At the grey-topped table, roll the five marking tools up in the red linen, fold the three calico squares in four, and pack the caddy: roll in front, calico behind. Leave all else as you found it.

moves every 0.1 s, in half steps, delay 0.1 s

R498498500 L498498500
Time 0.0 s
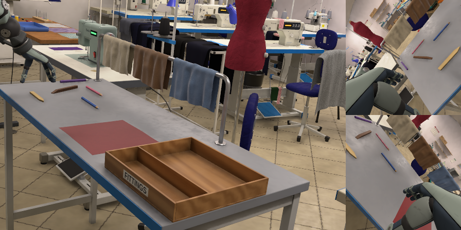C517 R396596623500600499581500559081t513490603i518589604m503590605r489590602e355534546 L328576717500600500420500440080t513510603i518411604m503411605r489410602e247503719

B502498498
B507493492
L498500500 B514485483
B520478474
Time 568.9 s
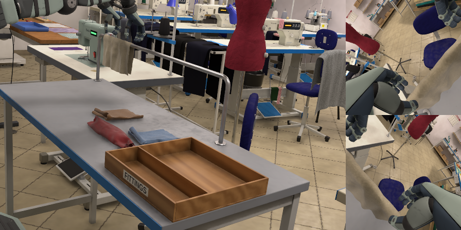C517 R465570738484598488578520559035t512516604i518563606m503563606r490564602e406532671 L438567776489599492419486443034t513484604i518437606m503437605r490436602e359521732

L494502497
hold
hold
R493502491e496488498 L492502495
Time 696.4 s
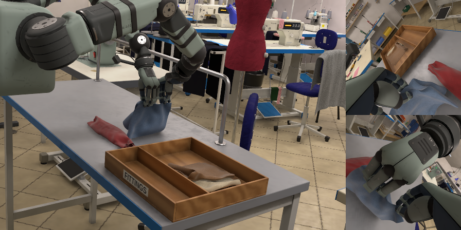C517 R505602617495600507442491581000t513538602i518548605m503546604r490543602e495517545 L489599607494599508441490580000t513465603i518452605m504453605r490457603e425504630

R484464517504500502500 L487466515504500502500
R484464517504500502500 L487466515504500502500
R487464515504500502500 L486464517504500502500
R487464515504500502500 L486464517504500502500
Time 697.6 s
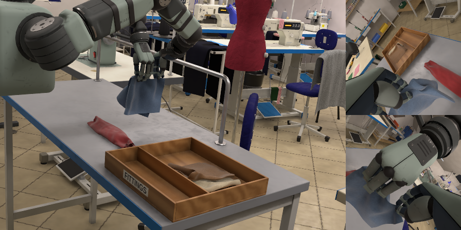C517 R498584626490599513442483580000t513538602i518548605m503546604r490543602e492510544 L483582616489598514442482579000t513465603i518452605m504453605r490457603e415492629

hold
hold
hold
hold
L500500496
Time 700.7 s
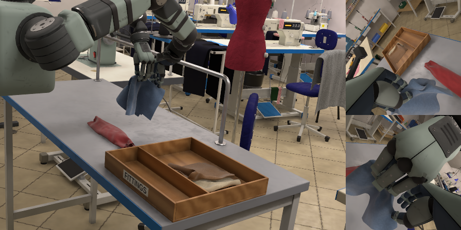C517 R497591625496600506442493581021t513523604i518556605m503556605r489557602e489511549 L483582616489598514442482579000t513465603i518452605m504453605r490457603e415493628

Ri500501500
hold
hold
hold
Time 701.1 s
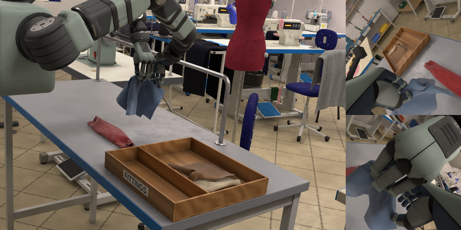C517 R497591625496600506442493581025t513521604i518558605m503558605r489558602e489511548 L483582616489598514442482579000t513465603i518452605m504453605r490457603e415493628

hold
hold
hold
hold
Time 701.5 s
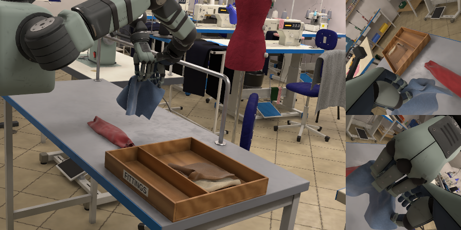C517 R497591625496600506442493581025t513521604i518558605m503558605r489558602e489511548 L483582616489598514442482579000t513465603i518452605m504453605r490457603e415493628

hold
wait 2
R500498496t500498500i500501500m500501500r500502500
R501498494500498498500i500502500
R503498490t500496500i500504500m500504500r500504500
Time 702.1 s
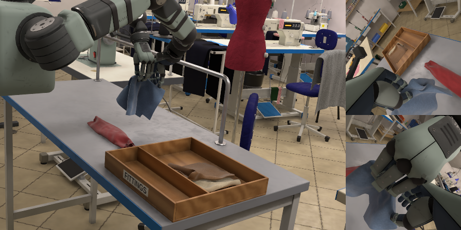C517 R497591625496600506441493581026t512520604i518559605m503559605r489559602e489510548 L483582616489598514442482579000t513465603i518452605m504453605r490457603e415493628

R503498488t500498500i500501500m500502500r500501500
R505496488t500495500i500504500m500504500r500504500
R505498488t500498500i500501500m500501500r500501500
R503504490t500496500i500504500m500504500r500504500
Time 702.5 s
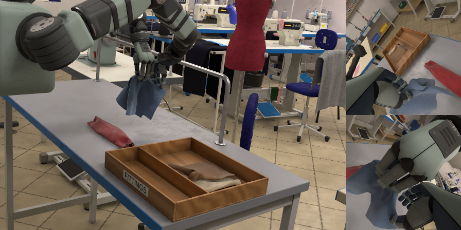C517 R499590623496600506441493580033t512517604i518562605m503562605r489562603e489510547 L483582616489598514442482579000t513465603i518452605m504453605r490457603e415493628

R501510494
R498514496
R498514496
R496514496
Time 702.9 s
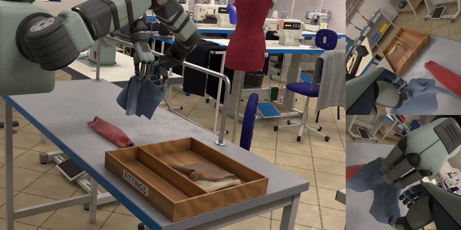C517 R499593622496600506441493580039t512514604i518565605m503565605r489565602e490511547 L483582616489598514442482579000t513465603i518452605m504453605r490457603e415493628

R496514498
R498512498
R498508498
R498504498
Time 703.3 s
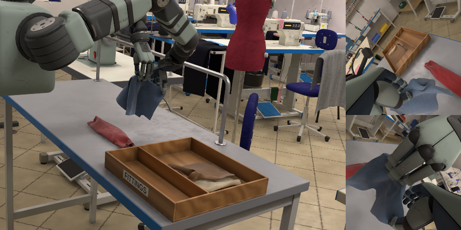C517 R499596622496600506441493580039t512514604i518565605m503565605r489565602e490512548 L483582616489598514442482579000t513465603i518452605m504453605r490457603e415493628

hold
hold
hold
R498496498 L498498498502500496500
R498494498 L498498500505500492500
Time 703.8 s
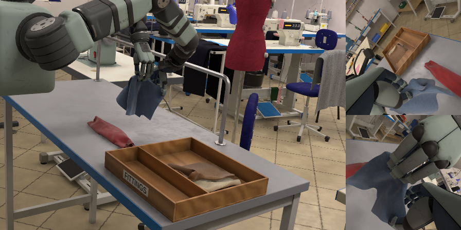C517 R499596622496600506441493580039t512514604i518565605m503565605r489565602e490512548 L483582616490598514442482579000t513465603i518452605m504453605r490457603e415492628

R496492498 L498500500509500487500e492494501
R496492500 L496500498510502483500
R496492500 L496500498510502481500
R498492500 L498500500510500481500
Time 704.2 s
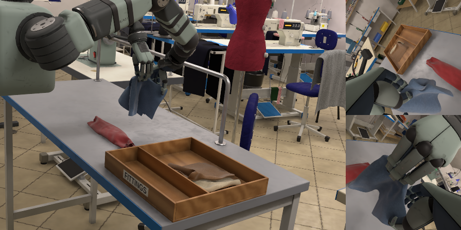C517 R499595622497600506441493580039t512514604i518565605m503565605r489565602e490512548 L483582616500598520440484579000t513465603i518452605m504453605r490457603e412490628

R498492500 L498502500512500481500
R498492500 L498500500512502481500
R496492498 L498500498510502481500
R496490500 L500500498510500481500
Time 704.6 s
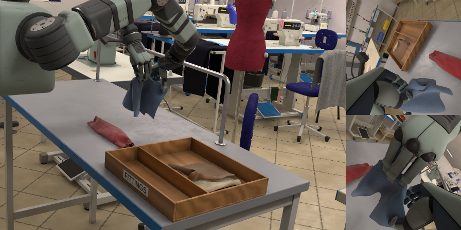C517 R499593622496600506441493580039t512514604i518565605m503565605r489565602e490511548 L484583617514595528439486578000t513465603i518452605m504453605r490457603e410487627

R498490500 L498502500510500481500
R498492500 L498502500510502481500
R498492500 L498500500510502481500
R496492500 L498500498510500483500
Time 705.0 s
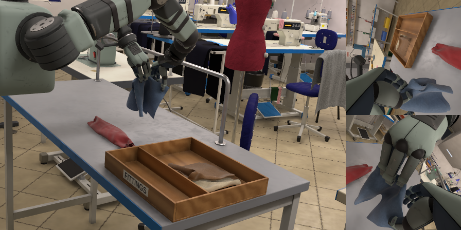C517 R499592622496600506441493580039t512514604i518565605m503565605r489565602e490510547 L484583617527590535438489577000t513465603i518452605m504453605r490457603e408486626

R496492498 L498502498510500485500
R496494498 L498502498507502489500
hold
hold
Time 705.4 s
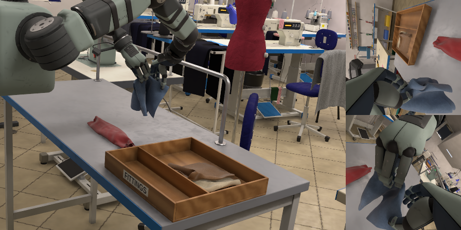C517 R498591622496600506441493580039t512514604i518565605m503565605r489565602e489510547 L485583617536584540437491577000t513465603i518452605m504453605r490457603e408486626

hold
R498496498m500499500
R496494498t500502500i500498500m500498500r500498500
R494490497t501504500m500499500r500496500
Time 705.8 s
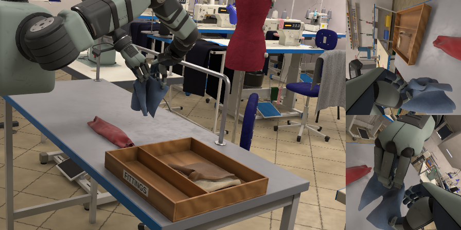C517 R498590623496600506441493580038t512514604i518565605m503565605r489565602e489509547 L485584617536584539437491577000t513465603i518452605m504453605r490457603e408486626

R492490497t501509499i500496500m500499500r500495500
R492490497t500501500i500499500m500499500r500499500
R494492497t500502500i500499500r500498500
Rt500504499i500496499m500497499r500496500
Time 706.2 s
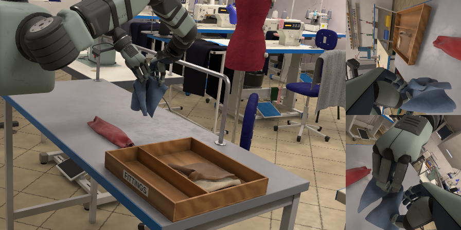C517 R497588622497600506441493580032t513518604i518562605m503563605r489562602e488508547 L485584617536584539437491577000t513465603i518452605m504453605r490457603e408486626

Rt500506499
Rt500506499m500497500
Rt500507499i499496500m500497500r500498500
Rt501507499i499496500m500497500r500498500
